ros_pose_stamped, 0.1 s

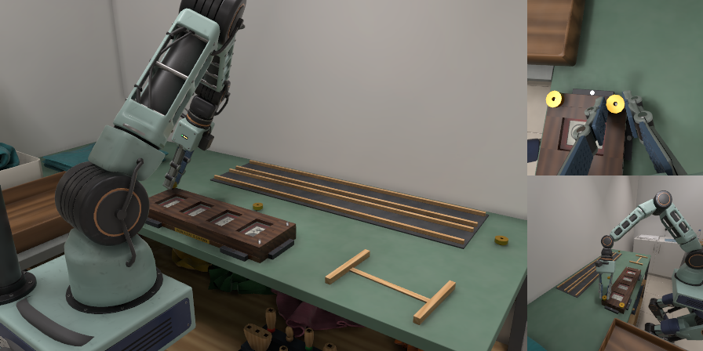R 446 326 70, -15 45 -88, 95 32 1, 26. Base. Camera -336 -601 512, 73 58 -35, 61 -79 -3
pose: {position: {x: 0.4457, y: 0.3265, z: 0.0700}, orientation: {x: -0.566, y: -0.787, z: -0.146, w: 0.198}}
gripper: {position: 0.0261}
base: {forward: 0.0000, left: 0.0000, turn_left: 0.000}

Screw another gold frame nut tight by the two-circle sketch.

pose: {position: {x: 0.4459, y: 0.3263, z: 0.0686}, orientation: {x: -0.566, y: -0.787, z: -0.146, w: 0.198}}
gripper: {position: 0.0168}
